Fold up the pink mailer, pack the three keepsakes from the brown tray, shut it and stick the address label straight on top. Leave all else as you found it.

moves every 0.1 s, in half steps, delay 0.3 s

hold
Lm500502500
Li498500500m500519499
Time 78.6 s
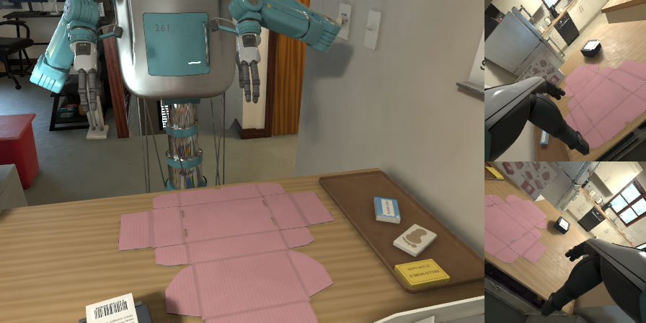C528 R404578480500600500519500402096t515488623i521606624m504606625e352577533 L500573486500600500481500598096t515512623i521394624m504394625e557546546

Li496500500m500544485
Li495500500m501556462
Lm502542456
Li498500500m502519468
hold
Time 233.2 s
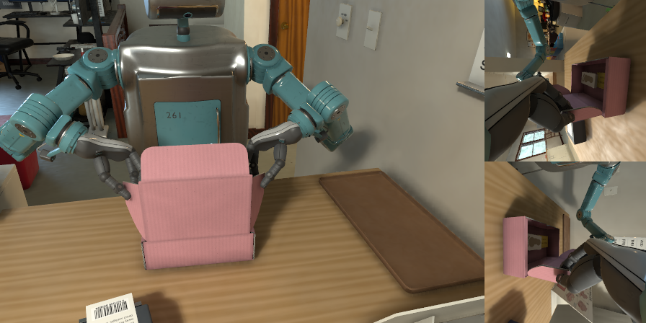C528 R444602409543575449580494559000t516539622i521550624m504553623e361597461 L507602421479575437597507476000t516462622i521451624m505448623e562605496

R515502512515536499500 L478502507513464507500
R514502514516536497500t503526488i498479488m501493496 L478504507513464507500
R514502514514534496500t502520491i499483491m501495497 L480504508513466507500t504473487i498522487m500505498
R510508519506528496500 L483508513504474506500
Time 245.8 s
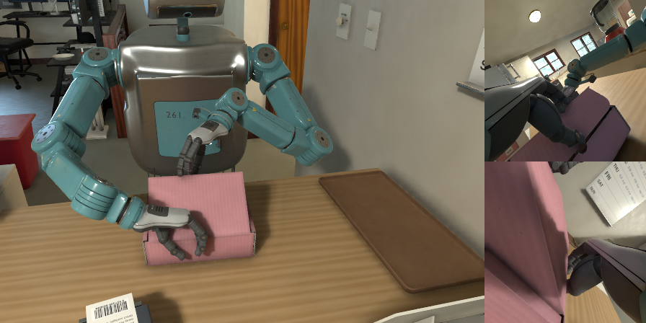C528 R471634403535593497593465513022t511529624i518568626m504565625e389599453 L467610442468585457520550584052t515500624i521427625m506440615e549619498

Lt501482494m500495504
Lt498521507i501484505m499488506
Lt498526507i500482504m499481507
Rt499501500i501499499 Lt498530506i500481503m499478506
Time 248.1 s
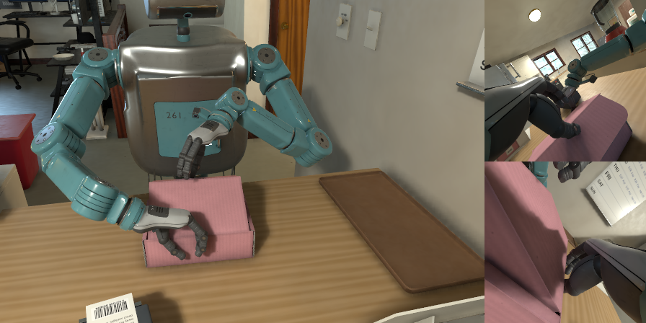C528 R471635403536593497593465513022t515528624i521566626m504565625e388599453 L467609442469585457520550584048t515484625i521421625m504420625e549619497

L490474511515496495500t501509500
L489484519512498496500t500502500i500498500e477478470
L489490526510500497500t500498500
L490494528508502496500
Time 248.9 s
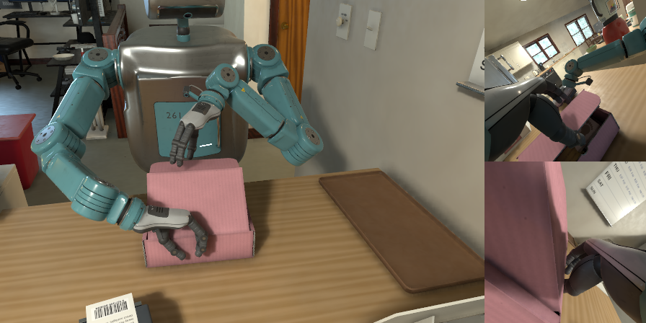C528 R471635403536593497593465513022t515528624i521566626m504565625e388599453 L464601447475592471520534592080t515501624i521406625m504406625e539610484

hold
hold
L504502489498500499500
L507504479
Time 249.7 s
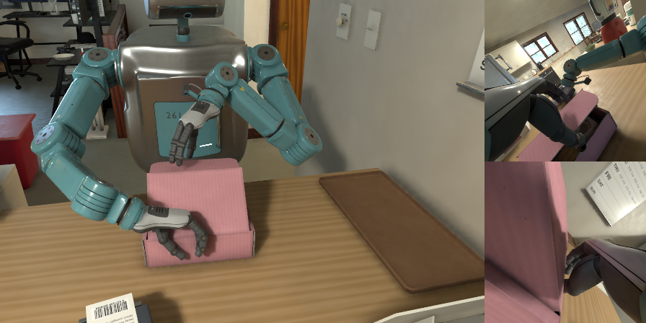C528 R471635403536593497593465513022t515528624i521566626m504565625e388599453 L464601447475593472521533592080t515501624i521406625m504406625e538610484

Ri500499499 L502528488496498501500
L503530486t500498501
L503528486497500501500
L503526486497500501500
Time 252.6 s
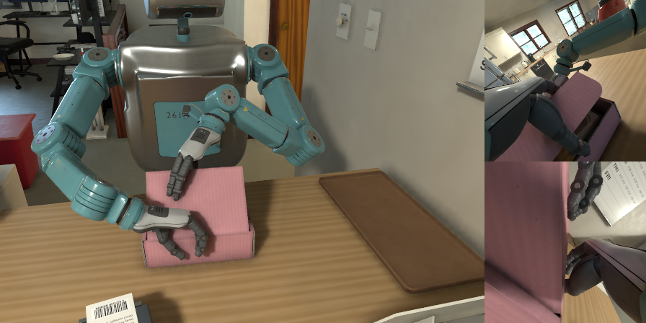C528 R471635403536593497593465513022t515528624i521565625m504565625e388599453 L465615436477596483523522595096t516515621i522389622m505389625e541613488

Ri500502501 Lt498491502i498518505
Li498517504m500504500
Lt498494501m500502500
Lt498495501
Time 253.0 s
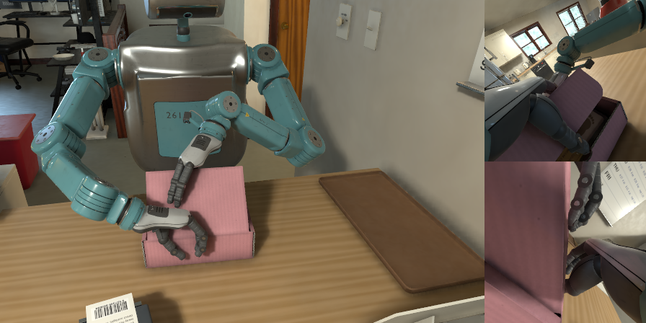C528 R471635403536593497593465513021t515528624i521564624m504565625e388599453 L465617433476595482523524594096t515511623i522393623m504393625e542614488

Lt498496500m500501500
Lt498496500
hold
Lm500501500
Lt497497501m500500501
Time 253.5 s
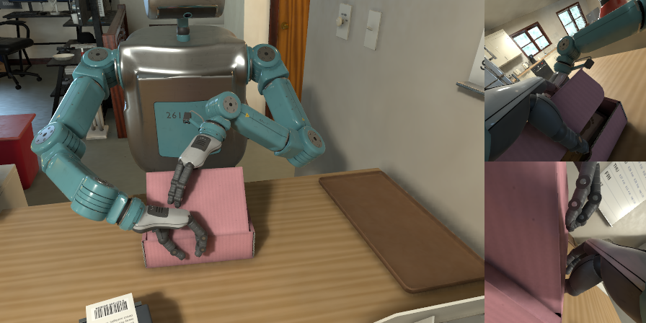C528 R471635403536593497593465513022t515528624i521566625m504565625e388599453 L465617433476595482523524594096t515511623i522395624m504395625e542614488

Lm500499500
Ri501501500 Lt497496501i498514503
Li498514503
hold
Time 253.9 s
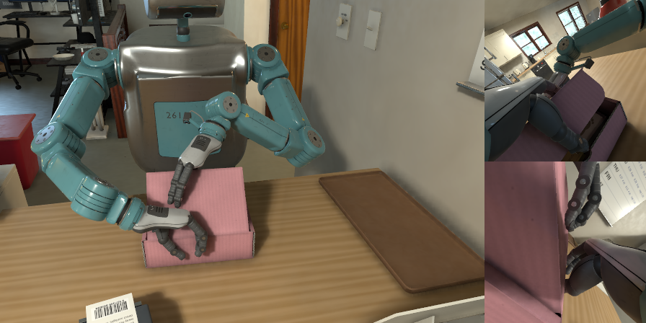C528 R471635403536593497593465513022t515528624i521566625m504565625e388599453 L465617433476595482523524594096t516510622i522396624m504395625e542614488

Ri501501501
hold
hold
Li498514503
Ri500499500
hold
hold
hold
Ri500500499
hold
Ri500500499 Lt497496500
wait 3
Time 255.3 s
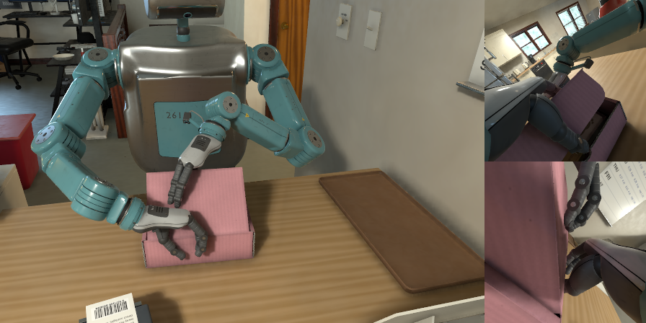C528 R471635403536593497593465513021t515528624i521565625m504565625e388599453 L465617433476595482523524594096t515510622i521396624m504394625e541614488

hold
hold
Ri501501501 Li498514503
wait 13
Ri500500499
hold
hold
hold
hold
Ri500501501 Lt496497500
hold
hold
hold
hold
Lt497498501
hold
hold
hold
hold
Lt498495501
Lt498493503i499514504m500501500
Ri501500500 L506510500505500498500t500492503i500507502m500507500
L509508499503500497500t500492502i500504501m500512500
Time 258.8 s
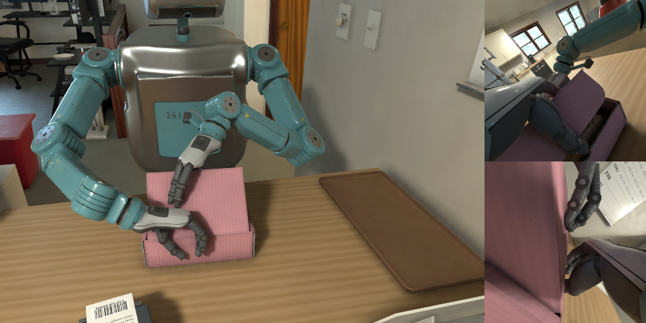C528 R471635403536593497593465513022t515528624i521566625m504565625e388599453 L465617433476596482524523594096t515512622i521396624m504394625e541614488

L509508499503498499500t500495501i499500500m500506500
L508506501501498498500t499489502i498505501m500500501
Ri500499500 L508504501501498498500
L506502500500500500500t498491502
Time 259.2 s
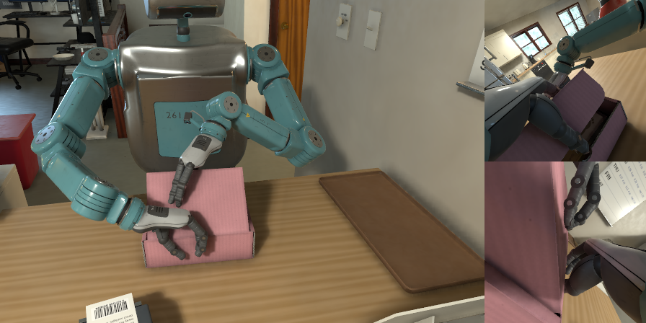C528 R471635403536593497593465513022t515528624i521565625m504565625e388599453 L466617433476595481524524594096t516510624i522396625m504398625e542614489

L506502500500500500500i500505501m500502500
L506502500498498499500
L506502502497498501500
L503502503497500501500
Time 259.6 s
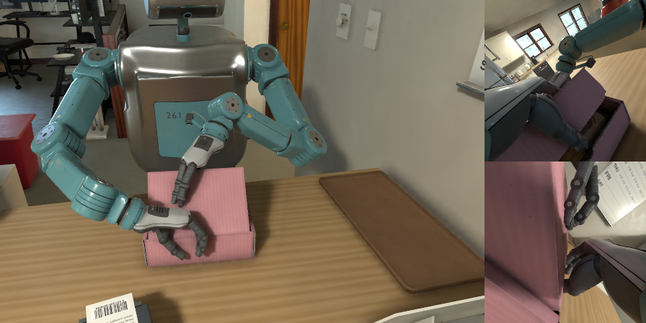C528 R471635403536593497593465513022t515528624i521566626m504565625e388599453 L467617433476595479523526594093t516506624i521397625m504398626e543615490

L503502503496500501500t499493501i499504501
L503502503496498501500t499492501i499506501m500502500
L504502506493498502500t499491501i499507502
L505504510489498502500t499491501i499508502m500503500
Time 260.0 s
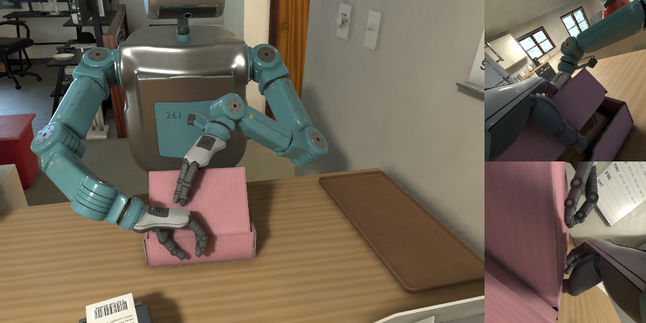C528 R471635403536593497593465513022t515528624i521565626m504565625e388599453 L468617433475594476522529593090t515505625i522399626m504399626e544616491

L504506512488498504500t500490501i499508502
L502506511488498504500t500490501i500509502m500503500
L502506511488498504500t500491500i500511501m500503500
L502508513488498504500t500491500i500513501m500504500
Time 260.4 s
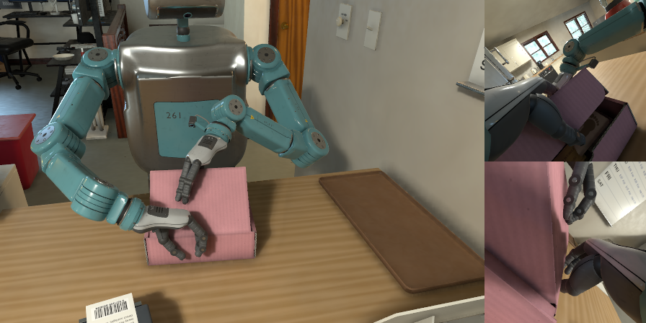C528 R471635403536593497593465513022t515528624i521565626m504565625e388599453 L469617434475592470520535592084t514500625i521401626m504401626e546618494

L502510511496500501500t501491500
L501512509507502498500t501489500i499514501m500505500
L500512506515502495500t502487499i499516500m500506500
L498512506519502494500t501487499i499518500m500507500e499484480
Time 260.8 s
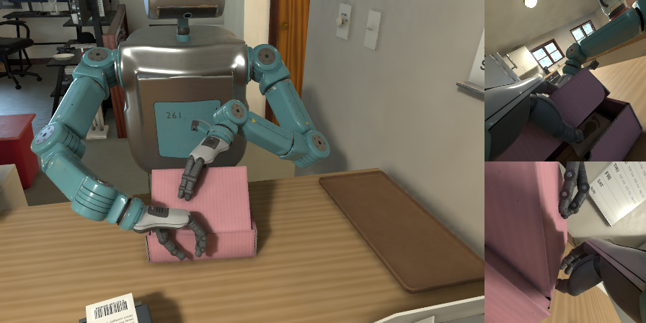C528 R471635403536593497593465513022t515528624i521565626m504565625e388599453 L469618436472588461517544588075t514494625i522404627m504404625e548622499

L498512506517504495500t501487499i499519501m500508500
Lt500486499i499520501
L499512504510500497500t501485499i499520501
L500506500t500485498i499518499m500509500
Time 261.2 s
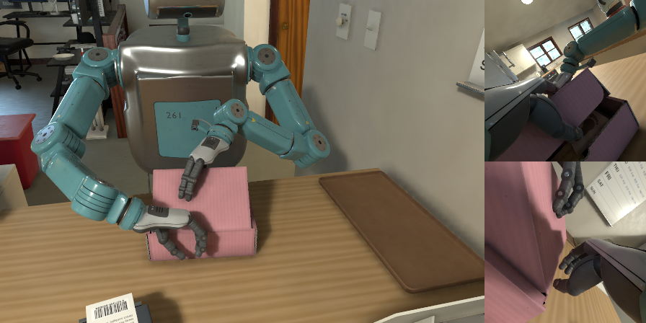C528 R471635403536593497593465513022t515528624i521565626m504565625e388599453 L469619438474590466519539590072t515492625i522404625m504405625e548620498

Lt500491499i499514499
Lt499498499i499508499m500503500
Lt500503499i500502499m500499500
Lt500502500
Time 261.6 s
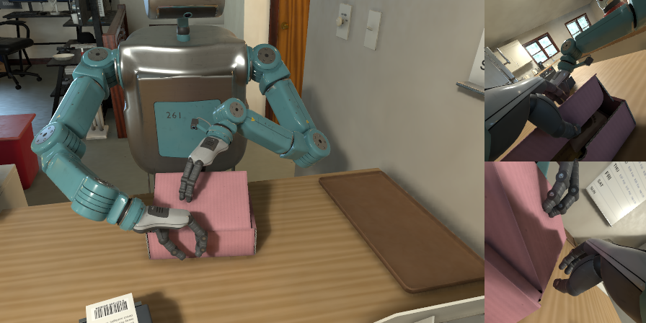C528 R471635403536593497593465513022t515528624i521565626m504565625e388599453 L469620438474592470520535591056t515484625i522413626m504412625e547620497

hold
hold
Lt499494499i499507500m500504500
L501502498503502499500t500496500i500504500m500502500
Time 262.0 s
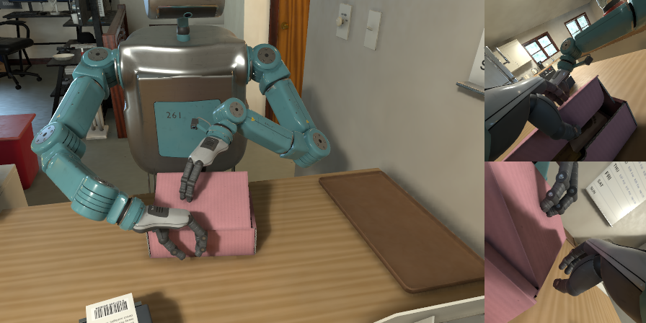C528 R471635403536593497593465513022t515528624i521565626m504565625e388599453 L469620439474592470520535592058t515487624i522414625m504414625e547619497

L502504501504502499500t500499500i500501500m500501500
L503506503509502499500t500501500i500499500m500499500
L503506503514502496500t500502500i500498500m500498500
L502506505517504493500t499502500i500498500m500498500
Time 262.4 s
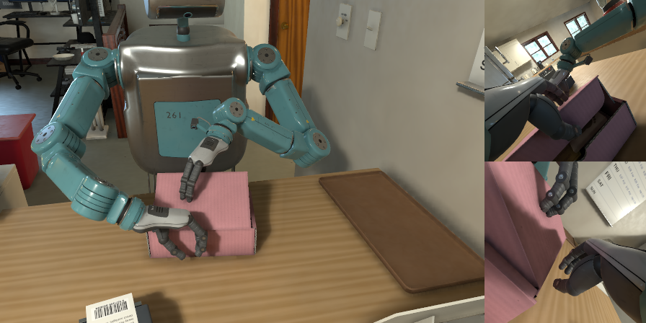C528 R471635403536593497593465513022t515528624i521565626m504565625e388599453 L469620439475592471520534592058t516487624i521415625m504414625e547619497

L504506506517504493500t499501500i500498500m500499500
L504506508517504495500t498507500i500495500m500495501
L502504507517502495500t498510500i499493501m500493501
L502504505514502496500t498509499i499494500
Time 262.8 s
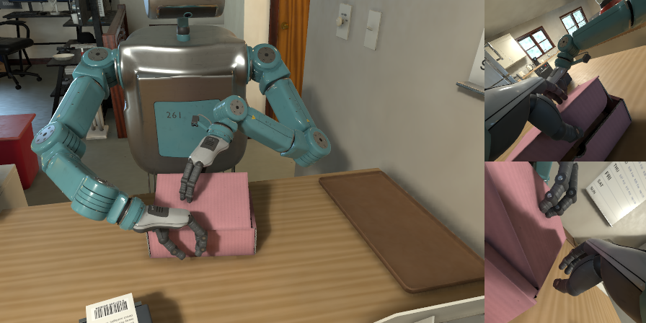C528 R471635403536593497593465513022t515528624i521565626m504565625e388599453 L469621440476595478523527594067t517492624i522410625m504409625e547618495

L502506505514502496500t499504500m499496500
L501510504514502496500t500499500m499499500
L501514504517502495500i499501500m499501500
L501516503517502495500i499502501m499503501
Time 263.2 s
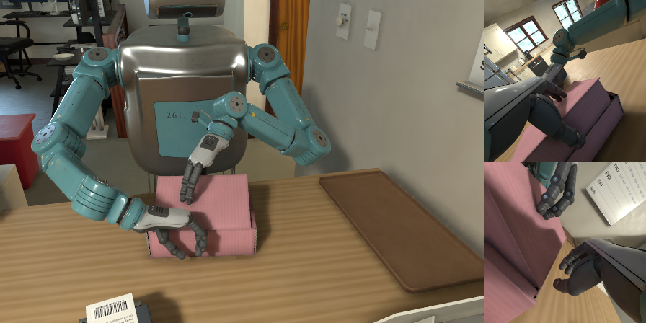C528 R471635403536593497593465513022t515528624i521565626m504565625e388599453 L470621442478597488525518595085t515502624i521402626m504401625e546616493

L500516500519504494500i500503501m499504501
L500516500519504494500i501504500m499505501
L500516500517502495500m500506501
L500514500514502496500m500507501
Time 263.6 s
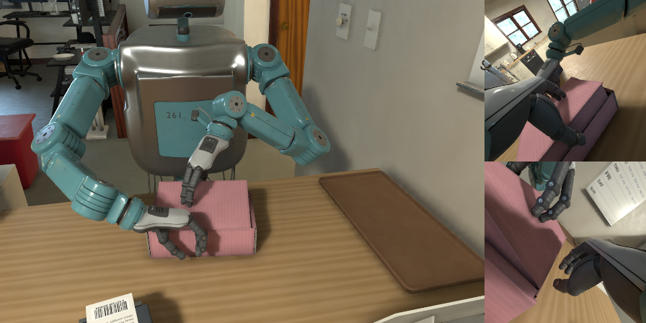C528 R471635403536593497593465513022t515528624i521565626m504565625e388599453 L470623443481598497527508596086t515501624i521402625m504398625e545614491

hold
Lm500507501
Lm500508501
hold
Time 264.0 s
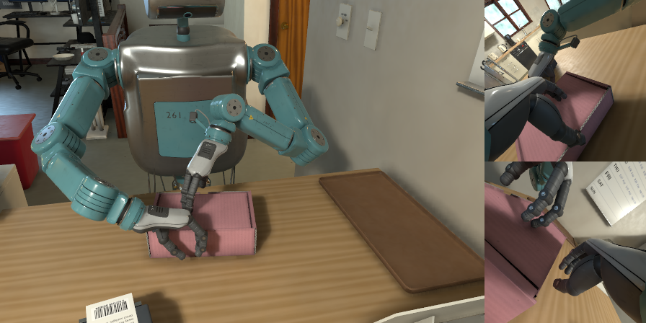C528 R471635403536593497593465513022t515528624i521565626m504565625e388599453 L470625443484598507529498596083t515501624i521406625m504399625e544613489

Lm500509501
hold
R494484500501502503500t500495500i500505500m500505500 L501492503t500496500i500506500m500507501
R479442499506504508500t500490500i500511500m500511500 L501454503t500490500i500511500m500510500
R465410496507506511500t500485500i500515500m500515500 L509424499503506499500t500488500i500513500m500512500
R458404493506510508500t500482500i500517500m500517500 L523432495501518498500t500489500i500513500m500512500
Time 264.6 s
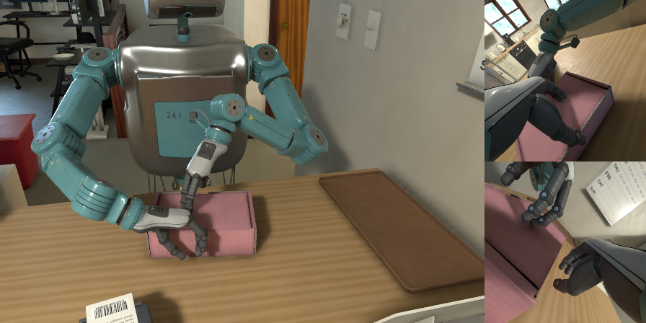C528 R471635403535593497593465513022t515528624i521565626m504565625e388599453 L470625443484598508529497596082t515501624i521406625m504402625e544613489

R458422487504516499500t500481500i500518500m500518500 L541460491497530497500t500489500i500512500m500512500
R456448476499524485500t500481500i500518500m500518500e444492510 L558486487495540496500t500490500i500512500m500512500
R455472467492530474500t500486500i500514499m500514500e434516523 L567500484495546496500t500491500i500512500m500512500
R452488462491534467500e435534532 L567504484495548496500t500491500i500512500m500512500
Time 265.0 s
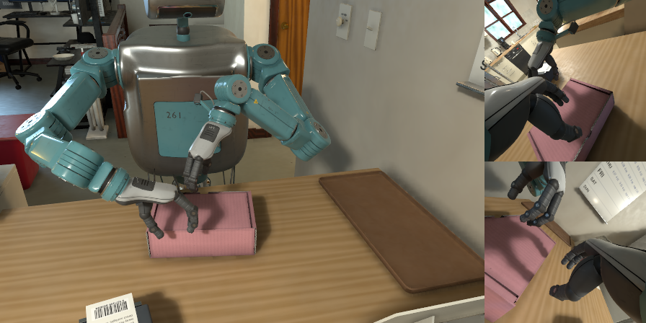C528 R463617402530595499595470506056t515511624i521583626m504583625e383591451 L474612443486599510537496593054t515488625i521421625m504417626e544607484

R453492458489536464500 L567504484493550495500t500490500i500511500m500513500
R453494458487538464500 L569506484494550494500t500489500i500505500m500511500
R453494458487538464500 L569504484494550494500t500489500i500504500m500506500
R453496458487538464500 L569504484493548495500t500496500m500504500
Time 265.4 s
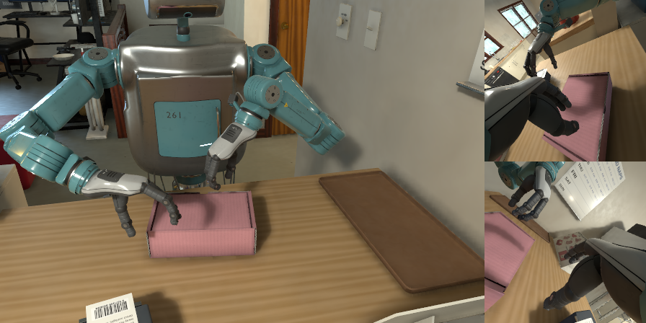C528 R454611394546588486587452487089t515495624i522599625m504599625e370593456 L488612440492599509566498575028t515477625i521436625m504432626e554604489

R455498459487538464500 L569506484493548495500t500498500i500501500m500501500
R459500460487536466500 L569506484494550494500t500496498i499504499m500503499
R464508464487532470500 L569506484494550494500t500498500i500501500m500501500
R474528472492524476500 L569504484494550494500
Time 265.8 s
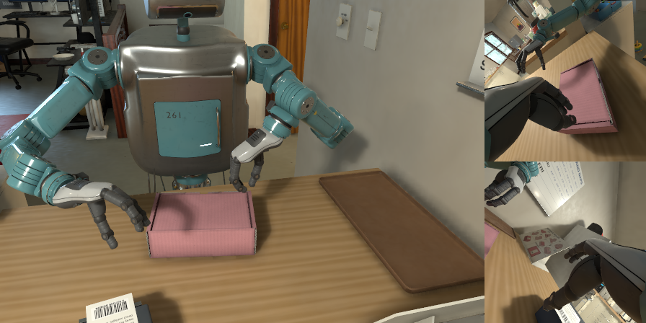C528 R445609384560571463565430471090t515494624i522600625m504599625e361603464 L503613436499600506588498547011t515467625i521441625m504441626e561601492

R484550479495516485500 L560504487496542494500
R494570487498508493500 L532502494497522497500i500499500
R500568494
R503538499 L500500500
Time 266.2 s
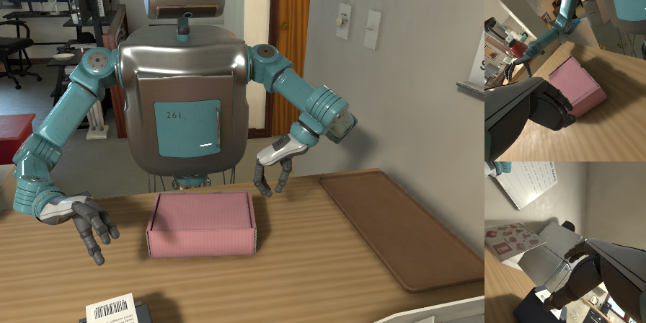C528 R438612377564555446542416465090t515494624i522600625m504599625e363615471 L518614433504600501599496513008t515465625i521443625m504442626e562597491

R503510499
hold
hold
hold
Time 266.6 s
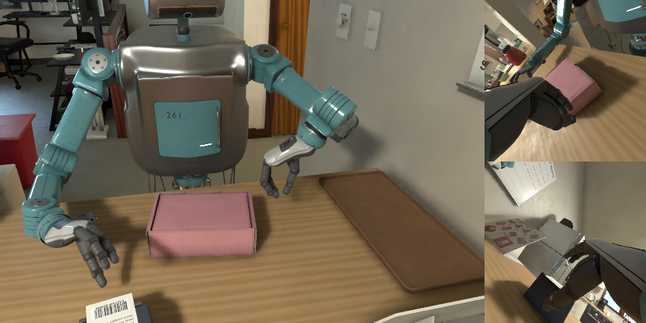C528 R438622375564553444540415465090t515494624i522600625m504599625e371623475 L521614432504600500600496507008t515465625i521442625m504442626e562595491

Rt500499500i500501501
Rt500497499i501504500m501503500
Rt500495499i502505499m502505500
Rt500494499i502504499m502506500
L500500500500502500500
hold
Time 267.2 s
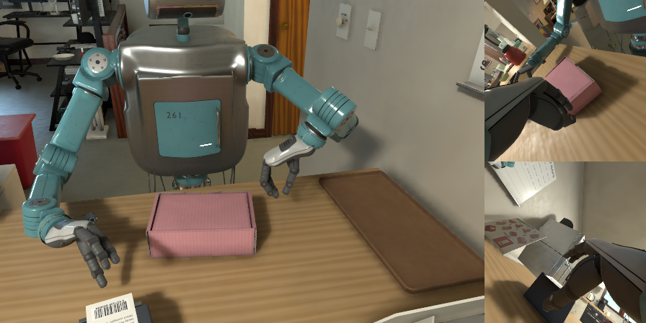C528 R438622375564553444540415465093t515493624i522602625m504600625e372623475 L520614432505600500600495507008t515465625i521442625m504442626e562595491

hold
hold
R501506498t500506501i500496501m500495500
R499510496t500512501i500490501m500489500
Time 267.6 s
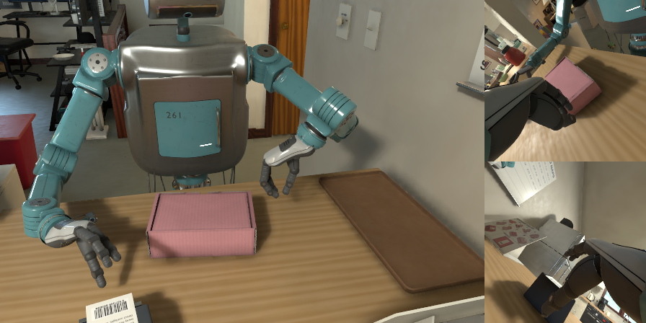C528 R438622375564553444540415465096t515487623i524606624m506606625e372623475 L520614432505600500600495506008t515465625i521442625m504442626e562595491

R499512496t500513501i500488500m500487500
R499510496t500512501i500488500m500487500e505500498
R500512494i500489500m500488500e505500498
R503510492t500503499i500487500m500488500e508502496
R505510491t500501498i500488500m500488500e513500494
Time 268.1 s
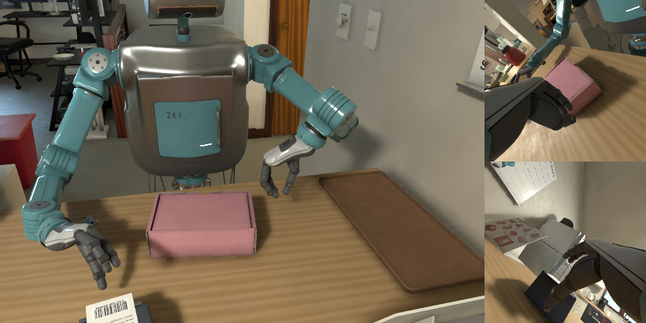C528 R438624375564553444540415465085t515496624i524596625m506596625e373624475 L520614432505600500600495506008t515465625i521442625m504442626e562595491

R505508487t500507499i500488500m500488500
R505504485t500510500i500488500m500488500
R507504481t500511500i500489500m500489500
R511504476t500511500i500495500m500495500
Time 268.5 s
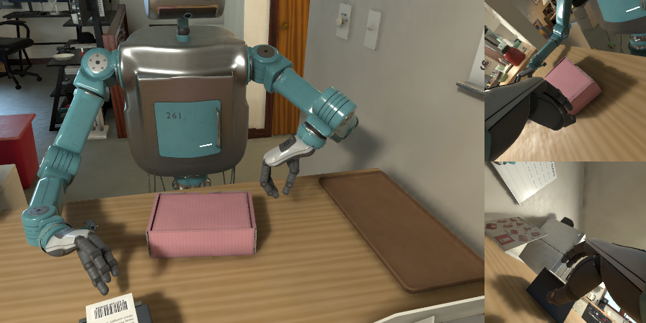C528 R439626373564554445540416465062t515504625i524581625m506581625e375624474 L520614432505600500600495506008t515465625i521442625m504442626e562595490

R512502472t500511500i500496500m500496500
R515502469t500511500
R513500469t500503499i500496499m500497499
R507498479t501514496i499492498m500492497
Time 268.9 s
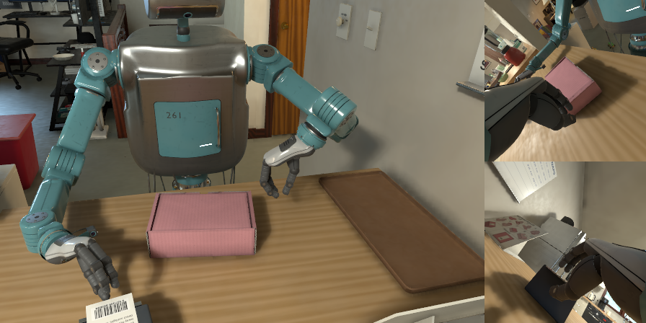C528 R440627369564553444540415465037t515516625i524568625m506568625e380622471 L520614432505600500600495506008t515465625i521442625m504442626e562595491

Rt500501500i501500500m501500500
R500500500t501511498i500497499m500497499
Rt499496502i501504501m500504502
Rt499498501i500500501m500499501
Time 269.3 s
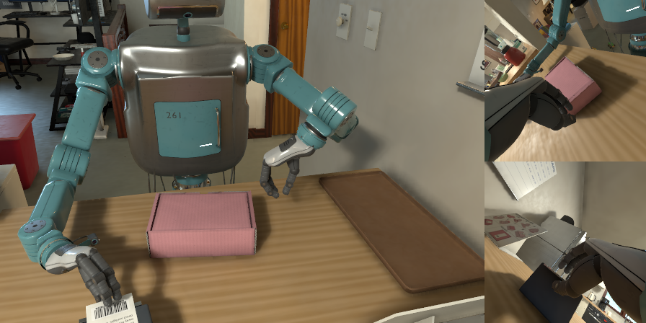C528 R443627363564553444540415465023t515526624i523564625m506564624e386618466 L521614432505600500600495506008t515465625i521442625m504442626e562595491

Rt499500501i500499501m500498501
Rt500504500i500496500m500496500
Rt500505500i500495500m500495500
Rt500504500i500495500m500496500
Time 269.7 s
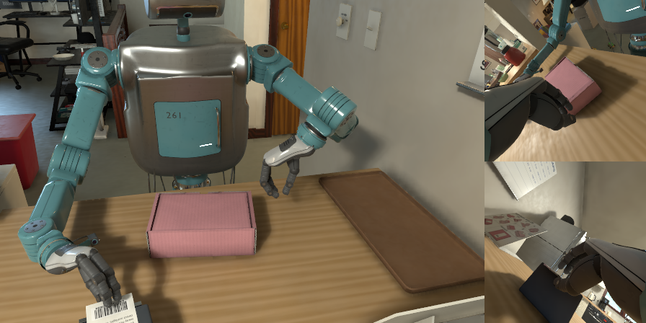C528 R443627363564553444540415465020t515529624i524564625m506564625e386618466 L520614432505600500600495506008t515465625i521442625m504442626e562595491

Rt500504500i500495500m500496500
Rt500504500i500495500m500495500
Rt500504500i500495500m500495500
Rt500504500i500495500m500495500
